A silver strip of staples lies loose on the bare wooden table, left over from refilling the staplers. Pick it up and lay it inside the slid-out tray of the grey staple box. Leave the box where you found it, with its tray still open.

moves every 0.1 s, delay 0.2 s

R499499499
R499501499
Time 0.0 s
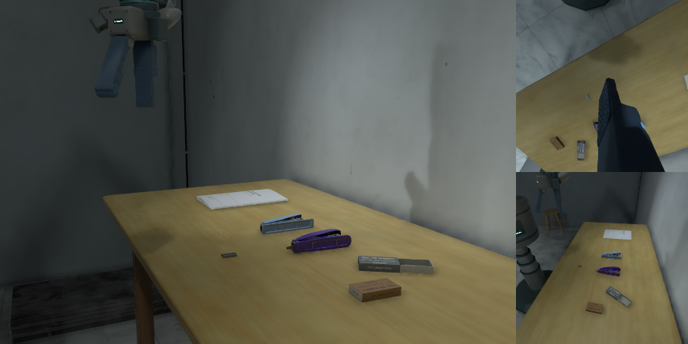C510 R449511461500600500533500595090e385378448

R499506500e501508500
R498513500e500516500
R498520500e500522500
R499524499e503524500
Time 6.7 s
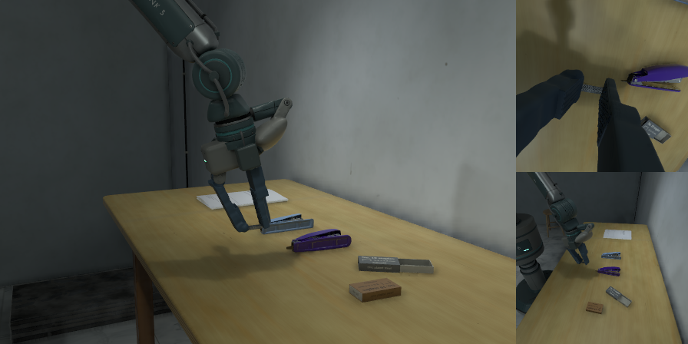C510 R503560446525596508592474528023e415433440

R552493487501511495500
R552496487501510494500
R552499487500511494500
R552501487500511494500
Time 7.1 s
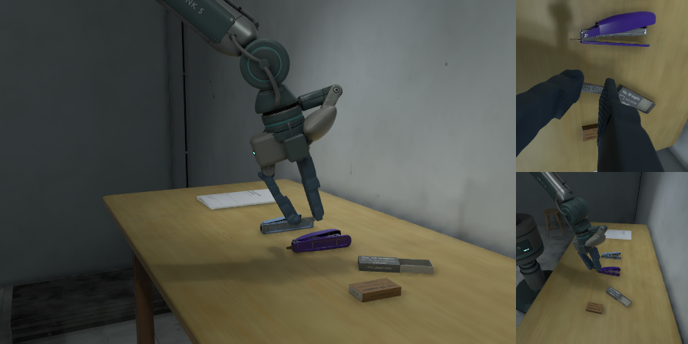C510 R525556441532595505594468513023e422442439

R552504488500511494500
R550507488500510494500
R545510489499509494500
R538511490499508495500
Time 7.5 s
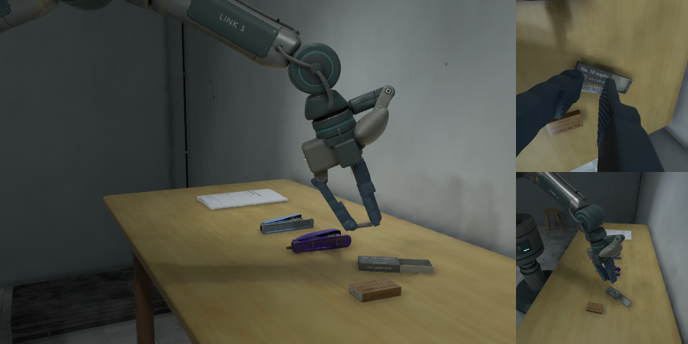C510 R547557436538592500592462498023e432460438

R526511493499507496500
R515510495500505496500
R506505498500502497500
R501500499
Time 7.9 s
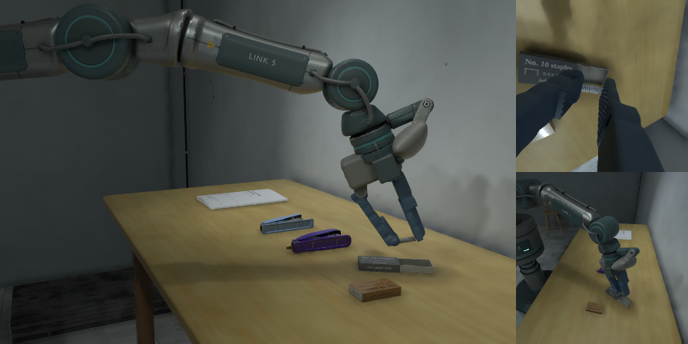C510 R561562433542590494590457488023e439486438

hold
hold
R496503499
R495507499
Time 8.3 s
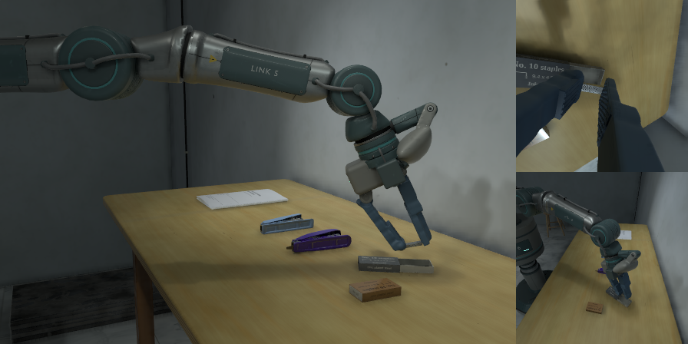C510 R563563432544590494589456488023e440494438

R495508499
R496506500
R496504500
R497503500
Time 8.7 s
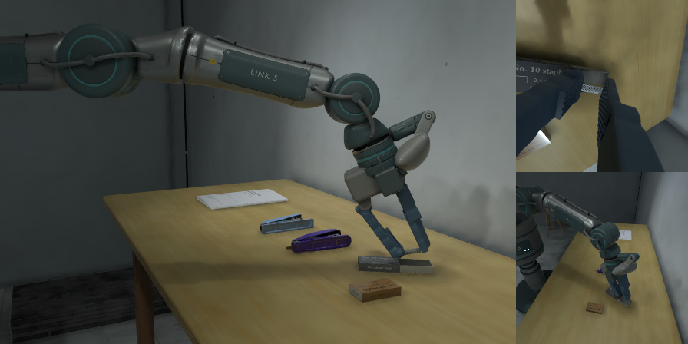C510 R562566432544590494589456488023e440493438

hold
hold
hold
hold
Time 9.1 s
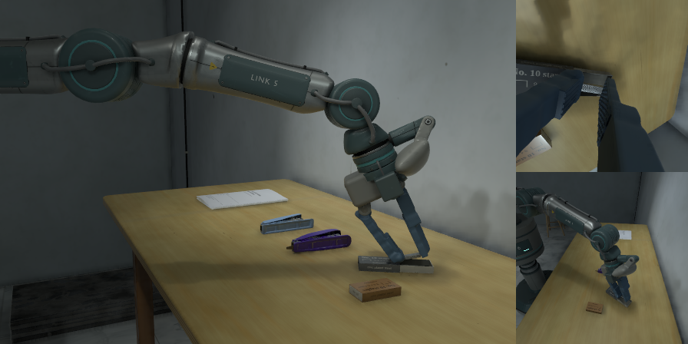C510 R562568432544590494589456488023e440495438

hold
R496498499500500500504
hold
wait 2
R497496500
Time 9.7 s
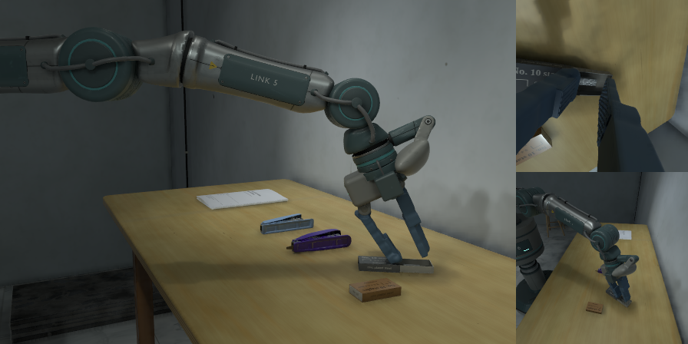C510 R562568432544590494589456488027e440494438

R497492500
R495484500500500500507
R493472500
R489460501500500499531
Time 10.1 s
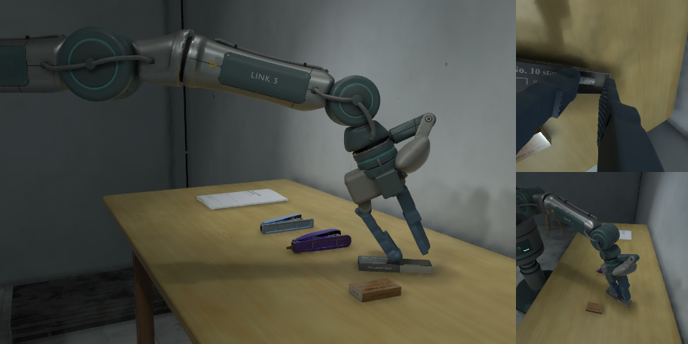C510 R562566432544590494589456488031e440494438

R483453501
R478452502500500500540
R476458503500500501525
R480471503
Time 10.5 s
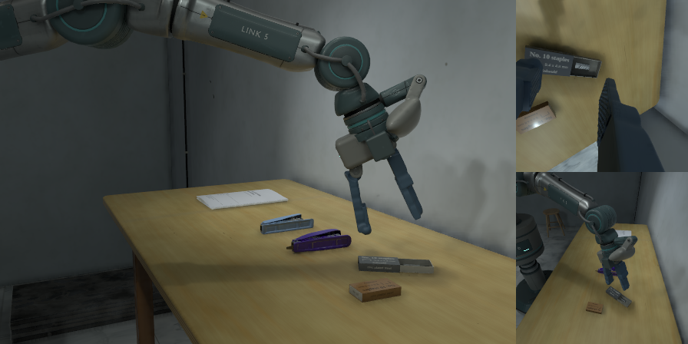C510 R558550433545589494588455488069e437474438

R489486501
hold
R499500499
hold
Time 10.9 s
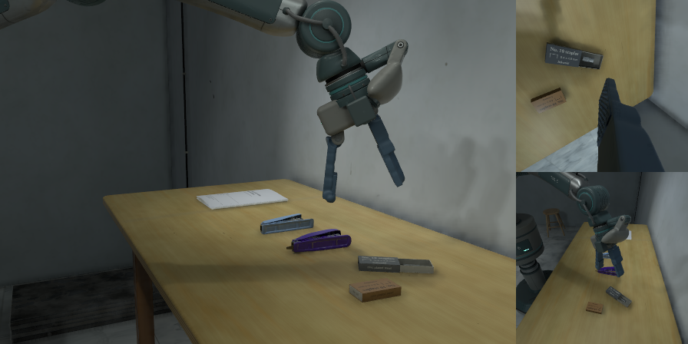C510 R552541434544590494589455488090e431458438

hold
hold
R498497499
hold
hold
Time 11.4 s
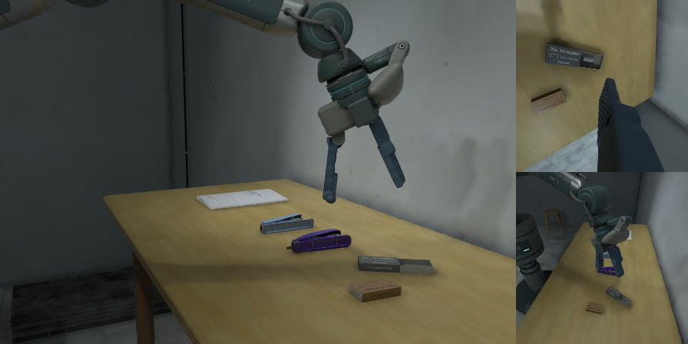C510 R552541434544590494589456488090e431458438

hold
hold
hold
hold
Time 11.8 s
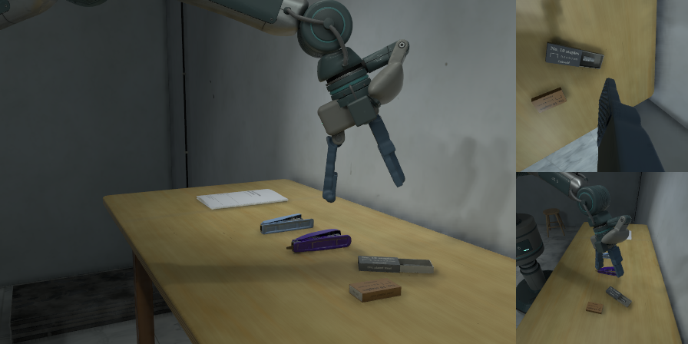C510 R552541433544590494589456488090e431458438

hold
hold
hold
hold
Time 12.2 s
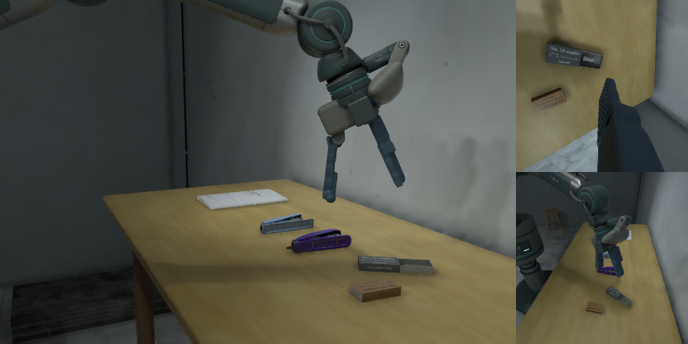C510 R552541433544590494589456488090e431458438

hold
hold
hold
hold
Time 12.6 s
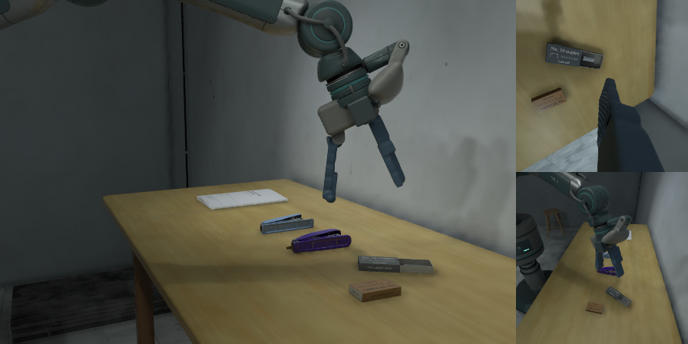C510 R552541433544590494589456488090e431458438

done
